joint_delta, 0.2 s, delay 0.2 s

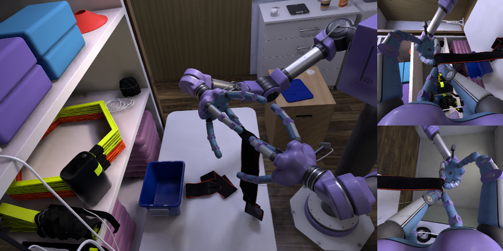R joints 56 14 67 139 -126 35, 706 -135 550, 0 98 -18, 74 12 66, 0, tips 0 -6 182, 116 0 177, 2 12 183, -116 0 177. L joints 54 -5 72 115 -116 31, 702 -55 548, 1 -98 -18, -72 12 -68, 0, tips 0 5 181, 115 0 177, 2 -14 183, -115 0 177. Camera 1078 303 1140, -30 -66 -69, -83 54 -15

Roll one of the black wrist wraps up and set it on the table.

R502499491497494944500t500512494i500500500m498481489r500500500 L502500494500495948500t500489494i500500500m498520489r499500500
